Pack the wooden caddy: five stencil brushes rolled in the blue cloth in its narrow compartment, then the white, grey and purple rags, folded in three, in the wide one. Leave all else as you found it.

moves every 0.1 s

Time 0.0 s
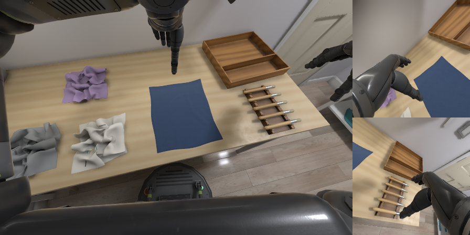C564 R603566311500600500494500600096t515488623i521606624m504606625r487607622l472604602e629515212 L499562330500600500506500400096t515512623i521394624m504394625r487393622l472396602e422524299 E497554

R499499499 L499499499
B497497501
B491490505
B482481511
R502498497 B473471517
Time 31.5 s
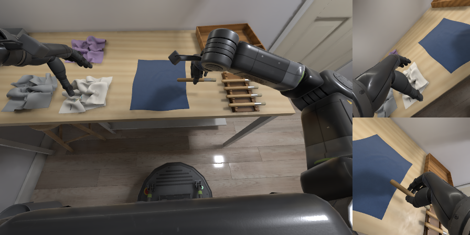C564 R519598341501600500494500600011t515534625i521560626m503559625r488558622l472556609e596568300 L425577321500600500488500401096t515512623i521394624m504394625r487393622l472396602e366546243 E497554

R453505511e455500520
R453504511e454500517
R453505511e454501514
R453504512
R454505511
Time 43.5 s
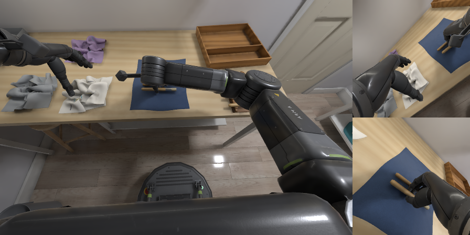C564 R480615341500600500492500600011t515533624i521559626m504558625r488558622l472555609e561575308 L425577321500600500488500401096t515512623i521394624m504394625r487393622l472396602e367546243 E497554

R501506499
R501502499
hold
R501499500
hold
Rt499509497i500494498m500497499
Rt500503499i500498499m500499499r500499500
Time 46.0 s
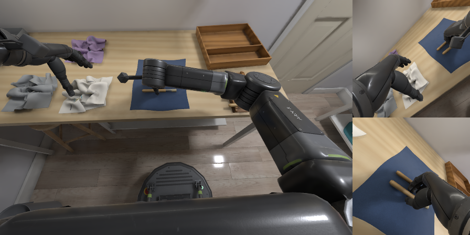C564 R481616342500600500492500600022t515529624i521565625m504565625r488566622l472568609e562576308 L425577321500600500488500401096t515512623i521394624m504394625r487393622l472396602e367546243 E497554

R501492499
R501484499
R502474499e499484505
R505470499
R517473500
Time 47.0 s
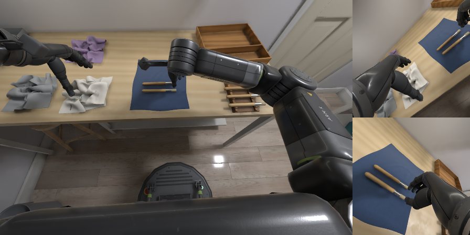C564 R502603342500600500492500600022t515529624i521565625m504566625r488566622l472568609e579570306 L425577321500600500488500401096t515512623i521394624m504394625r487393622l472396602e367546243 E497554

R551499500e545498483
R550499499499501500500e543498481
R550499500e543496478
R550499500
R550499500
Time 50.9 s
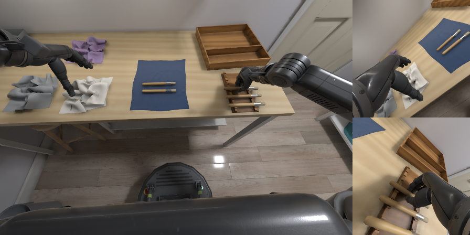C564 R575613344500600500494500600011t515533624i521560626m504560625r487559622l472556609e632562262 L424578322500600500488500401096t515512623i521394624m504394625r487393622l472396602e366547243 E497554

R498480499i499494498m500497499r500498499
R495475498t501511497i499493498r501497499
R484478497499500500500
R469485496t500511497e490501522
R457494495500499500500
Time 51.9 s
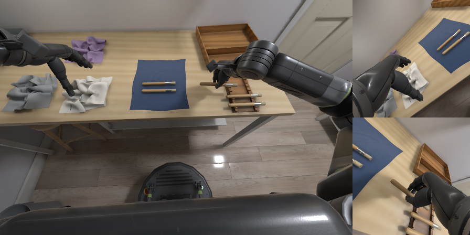C564 R543604340500600500493500600011t516534624i521560626m504559625r488557622l472556609e619566282 L425577321500600500488500401096t515512623i521394624m504394625r487393622l472396602e366546243 E497554

R451499494500499500500e465507533
R451499494500499500500e463505532
R451498494e461504530
R451500493500499500500e458506528
R451498494e457505525
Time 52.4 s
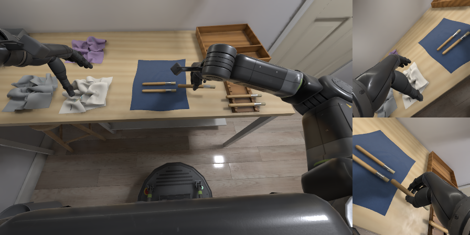C564 R519604337500600500491500600011t516534624i521560626m504559625r488557622l472556609e601570297 L425577321500600500488500401096t515512623i521394624m504394625r487393622l472396602e366546243 E497554

R451499494500499500500e455504523
R451499494t498511496i500492497e454503521
R452499494500499500500e454502518
R452499494e454501515
R452498494501499501500
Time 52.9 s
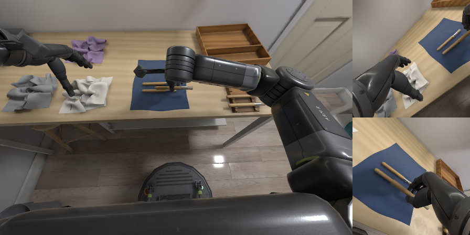C564 R495604335500600499490501600011t515534624i521560625m504559625r488558622l472556609e578571307 L425577321500600500488500401096t515512623i521394624m504394625r487393622l472396602e367546243 E497554

R456501494
R463505495
R475511496500499500500
R486518497
R495521499
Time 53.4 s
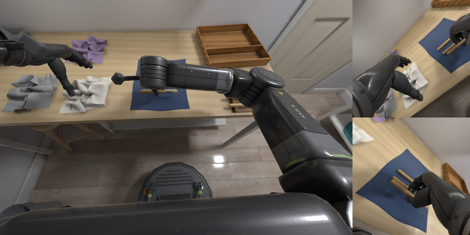C564 R482608333500600500489500599011t515534624i521559625m504559625r488558622l472556609e563573308 L425577321500600500488500401096t515512623i521394624m504394625r487393622l472396602e367546243 E497554

R500520499
R501516499
R501511499e501503499
R501506500
hold
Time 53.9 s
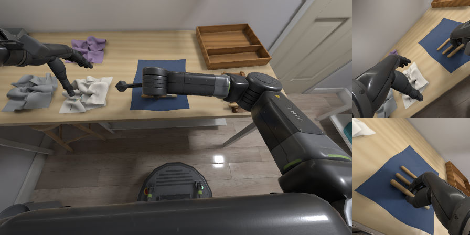C564 R481616333500600500489500599011t515534624i521559625m504559625r488558622l472556609e563577307 L425577321500600500488500401096t515512623i521394624m504394625r487393622l472396602e367546243 E497554

R501500499
hold
hold
hold
hold
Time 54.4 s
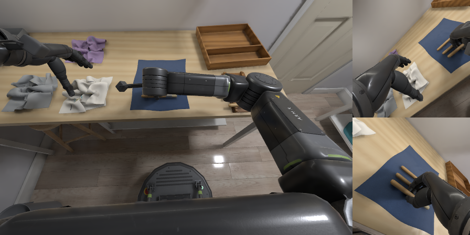C564 R481616333500600500489500599011t515534624i521559625m504559625r488558622l472556609e563577307 L425577321500600500488500401096t515512623i521394624m504394625r487393622l472396602e367546243 E497554

hold
hold
hold
hold
Rt500511497i500494498r500498499
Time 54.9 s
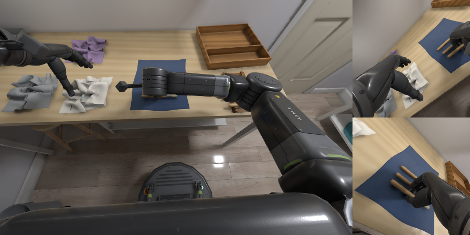C564 R481616333500600500489500599011t515534624i521559625m504559625r488558622l472556609e563577307 L425577321500600500488500401096t515512623i521394624m504394625r487393622l472396602e367546243 E497554

Rt500505499i500497499m500499500r500499500
Rt500499500i499500500m500501500r500501500
Ri500501500l500501500
Rt500499500i500502500m500502500r500502500l500502500
Rt500499500i500502500m500503500r500503500l500503500
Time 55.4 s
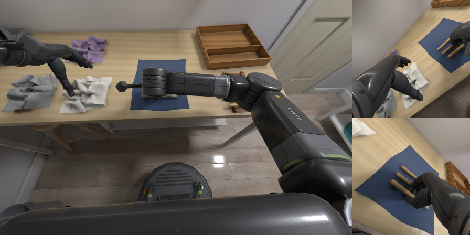C564 R481616333500600500489500599015t515531625i521561625m504560625r488559622l472557609e563577307 L425577321500600500488500401096t515512623i521394624m504394625r487393622l472396602e367546243 E497554

Rt500497500i500503500m500504500r500504500l500504500
Ri500503500m500505500
Rl500502500
Rm500503500l500501500
Rm500501500r500501500l500501500
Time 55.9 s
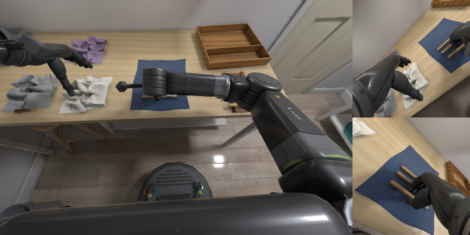C564 R481616333500600500489500599021t515529624i521565625m503566625r488563622l472561609e563577307 L425577321500600500488500401096t515512623i521394624m504394625r487393622l472396602e367546243 E497554

hold
hold
hold
Rm500500501
hold
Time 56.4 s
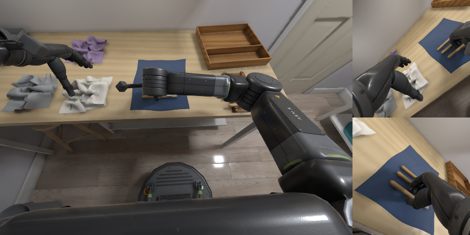C564 R481616333500600500489500599022t515529624i521565625m503566625r488564622l472562609e563577307 L425577321500600500488500401096t515512623i521394624m504394625r487393622l472396602e367546243 E497554

R502499499
Rm500499500
hold
hold
hold
R500493500500501500500r500503500l500504500
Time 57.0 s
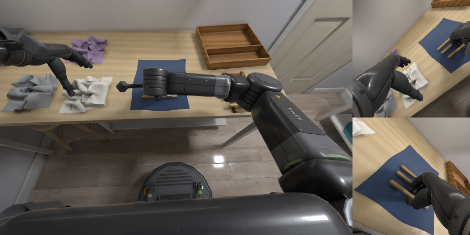C564 R481616333500600500489500599021t515529624i521565625m503565625r488564622l472562609e564577307 L425577321500600500488500401096t515512623i521394624m504394625r487393622l472396602e367546243 E497554

R500487500
R500485500500502501500l500506500
R501487499
R501492499
Rm500501500r500499500
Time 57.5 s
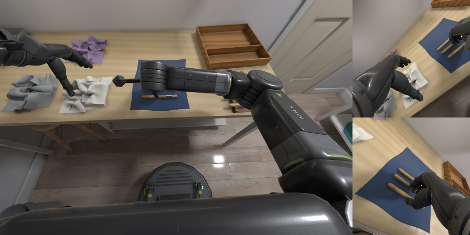C564 R481611333499600500491500600021t515529624i521565625m503565625r488567622l472568609e563575308 L425577321500600500488500401096t515512623i521394624m504394625r487393622l472396602e367546243 E497554

hold
hold
R501499501t500495500i500505500m501505500r500505500l501504500
R500498502t500489500i500511500m501510500r500511500l501510500
R500498503500501500500t500485500i500516500m500515500r500512500l500514500
R501497503t500483500i500517500m500517500r500513500l500517500
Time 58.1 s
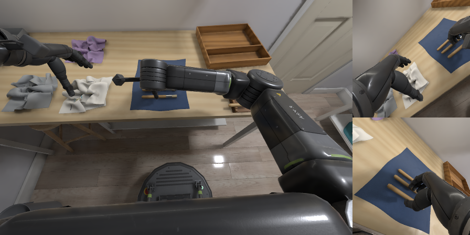C564 R481611334500600500491500600041t515519625i521575625m504575626r488575622l473578610e562575308 L425577321500600500488500401096t515512623i521394624m504394625r487393622l472396602e367546243 E497554

R501497504501501500500t500482500i500517500m500517500r500516500l500516498
R501497505501501500500t500482500i500517500m500517500r500519500l500514496
R501497506t500482499i500516500m500517500r500520499l500512494
R501497506500501500500t500486498i500511499m500514499r500513499l500511495
R501497506500502500500i500508498r500509499
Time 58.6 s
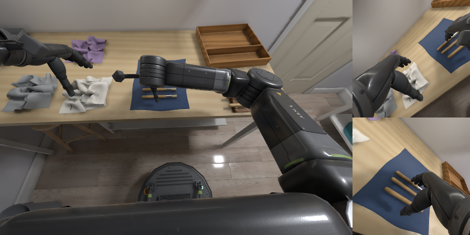C564 R481610337500600500493500600096t515491624i521603625m504602626r488602622l473600605e562574308 L425577321500600500488500401096t515512623i521394624m504394625r487393622l472396602e367546243 E497554

R500498506m500504500r500505500
R501498506
R501499506
R501499506500501500500
R501500506
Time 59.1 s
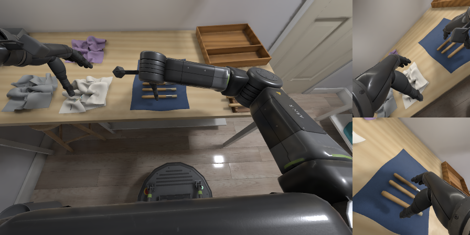C564 R481610340500600500495500600096t515488623i521602625m504606626r488607622l472604602e561573308 L425577321500600500488500401096t515512623i521394624m504394625r487393622l472396602e367546243 E497554

R501500505
R501500503501501500500
R501500502
R501501501
R501502501
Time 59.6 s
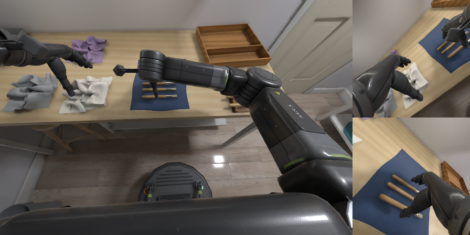C564 R481610342500600500496500600096t515488623i521603625m504606626r488607622l472604602e561574308 L425577321500600500488500401096t515512623i521394624m504394625r487393622l472396602e367546243 E497554

R501502500
R501502500
R501501499500500500500
R501501499
R501501499i500503499
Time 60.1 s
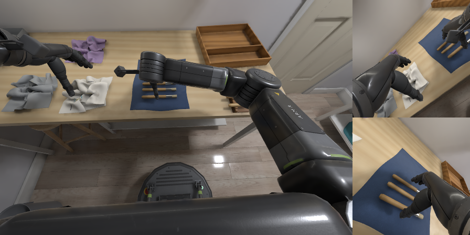C564 R481612342500600500496500600096t515488623i521603625m504606626r488607622l472604602e561574308 L425577321500600500488500401096t515512623i521394624m504394625r487393622l472396602e367546243 E497554

hold
hold
hold
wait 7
R501502499
R501505499e500499500
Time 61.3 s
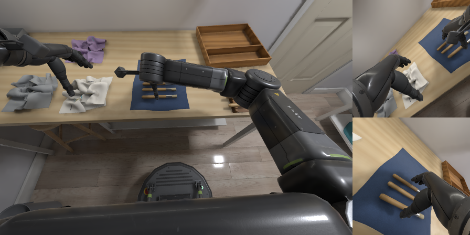C564 R481613342500600500496500600096t515488623i521604625m504606626r488607622l472604602e561575308 L425577321500600500488500401096t515512623i521394624m504394625r487393622l472396602e367546243 E497554

R501507499
R501506500
R501505499
R501503499
R501501499
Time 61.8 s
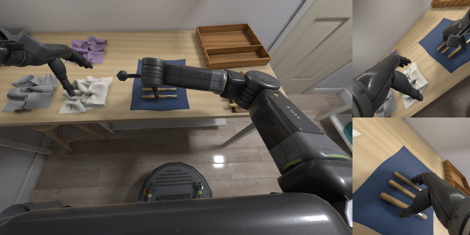C564 R481616343500600500496500600096t515488623i521604625m504606626r488607622l472604602e561575308 L425578321500600500488500401096t515512623i521394624m504394625r487393622l472396602e367546243 E497554

hold
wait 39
Rt500502501i500499500m500499500r500499500
Rt500511502i500494501m500494500r500494500l500496502
Rt500517501i500489500m500488499r500488500l500492504
Rt500513500m500489499r500489500
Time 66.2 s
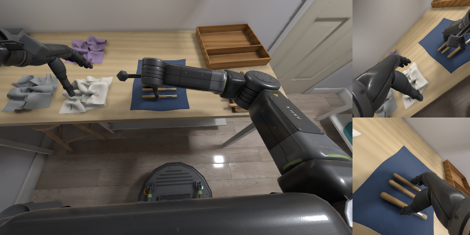C564 R481616343500600500496500600085t515498625i521596627m504600625r488601622l472600604e561575308 L425577321500600500488500401096t515512623i521394624m504394625r487393622l472396602e367546243 E497554

Rt500509500i500508498m500488500r500489500
Rt500510500m500487501r500488500l500494503
Rt500513500m500487500r500488500l500490503
Rm500488500r500488500l500487503
Rt500501500i500495501m500501500r500502500l500498501
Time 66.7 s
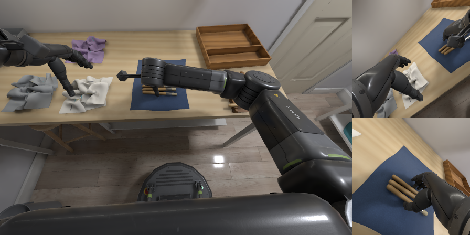C564 R481616343500600500496500600062t515515624i521604625m504581625r488582622l472586609e561575308 L425577321500600500488500401096t515512623i521394624m504394625r487393622l472396602e367546243 E497554

Rt500501500i500492501m500502500r500504500l500501500
Rt500502500i500495500m500496500r500496500l500496500
Rt500502500i500493500m500495500r500495500l500492500
Rt500502500i500490500m500495500r500495500l500496500
Ri500489500m500498500r500497500l500497500
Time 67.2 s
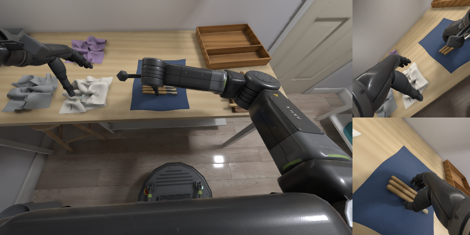C564 R481616343500600500496500600053t515517624i521592626m504578625r488579622l472581610e561575308 L425577321500600500488500401096t515512623i521394624m504394625r487393622l472396602e367546243 E497554

Ri500490500l500497500
Ri500490500
Rt500501500i500501500m500499500
Rt500505500i500501500m500498500
hold
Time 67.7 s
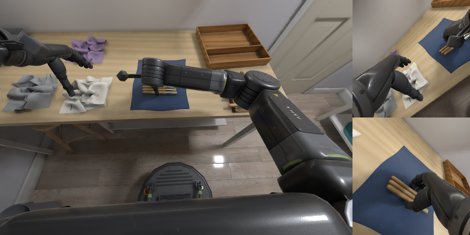C564 R481616343500600500496500600047t515518625i521582626m504576625r488577622l472578610e561575308 L425577321500600500488500401096t515512623i521394624m504394625r487393622l472396602e367546243 E497554

Rt500504499m500496499r500497500l500498500
Rt500503499l500497500
Ri500499499m500495499
Rt500504500m500496500
Ri500499500
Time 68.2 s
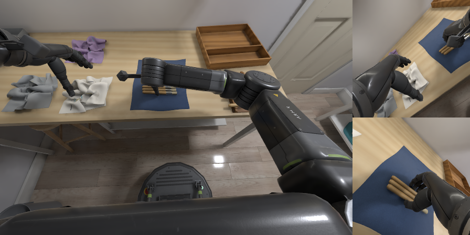C564 R481616343500600500496500600044t515519624i521582625m504575625r488574622l472575610e561575308 L425577321500600500488500401096t515512623i521394624m504394625r487393622l472396602e367546243 E497554

hold
Rt500498500i500494500m500501499r500502500l500503500
hold
Rt500498500
Rt500499500
